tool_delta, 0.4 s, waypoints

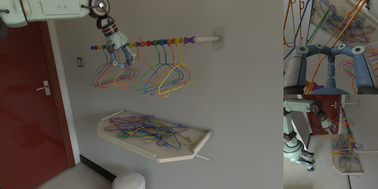R -61 76 765, 36 89 26, -74 10 67, 1, tips 0 -9 133, 6 5 133, -7 5 133. Base. Camera 490, -2 27 96, 100 7 0

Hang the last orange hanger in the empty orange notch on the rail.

R460503516500499500499t500504498i496496496m504496497
